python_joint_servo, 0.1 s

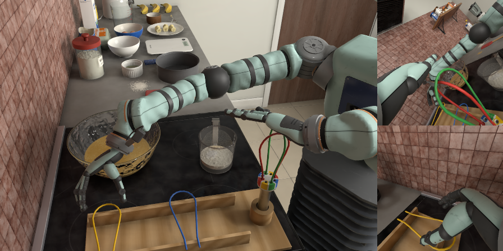R joints 81 42 -46 44 87 -52 66, 780 -223 106, 26 62 -74, 91 -41 -2, 70, tips 12 -2 105, 18 81 106, 3 81 105. L joints 80 41 -38 102 103 -64 19, 500 -51 236, 14 -45 -88, -27 84 -47, 24, tips 47 -87 62, 22 -118 84, 3 -130 85. Torso joints 227. Base. Camera 927 267 657, -49 -64 -59, -79 61 0
right.servo_j([1.407, 0.728, -0.811, 0.765, 1.523, -0.911, 1.146])
right.gripper.move(0.070)
right.move_thumb(0.012, -0.002, 0.105)
right.move_index(0.018, 0.081, 0.106)
right.move_middle(0.003, 0.081, 0.105)
left.servo_j([1.399, 0.713, -0.659, 1.785, 1.793, -1.123, 0.325])
left.gripper.move(0.024)
left.move_thumb(0.047, -0.087, 0.062)
left.move_index(0.022, -0.118, 0.084)
left.move_middle(0.003, -0.130, 0.085)
torso.move(0.227)
base.move(0.000, 0.000, 0.000)

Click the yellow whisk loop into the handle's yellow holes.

right.servo_j([1.358, 0.731, -0.818, 0.806, 1.443, -0.808, 1.225])
right.move_middle(0.003, 0.080, 0.105)
left.servo_j([1.399, 0.714, -0.658, 1.784, 1.794, -1.123, 0.324])
left.move_index(0.023, -0.120, 0.082)
left.move_middle(0.003, -0.131, 0.084)
